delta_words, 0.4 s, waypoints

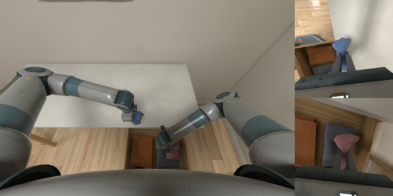R 153 850 162, 26 97 0, 97 -26 0, 16. L -97 656 323, 0 98 21, 1 -21 98, 14. Base. Head 0 55. Camera 1628, 0 82 57, 100 0 0

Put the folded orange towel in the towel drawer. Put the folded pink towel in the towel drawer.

R left 22 down 19 tipleft 1 close 7 L right 0 tipaway 0 close 6 B500500500 E500500
